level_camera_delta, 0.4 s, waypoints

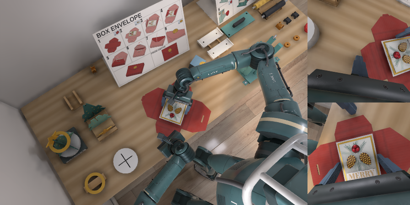R 99 1028 294, -11 93 -34, -94 1 34, 107. L 34 1034 152, -40 83 39, 71 0 71, 0. Base. Camera 1871, 0 96 30, 100 0 0

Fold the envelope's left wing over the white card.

R498515501500500500490 L501504500499500500501 B500500500
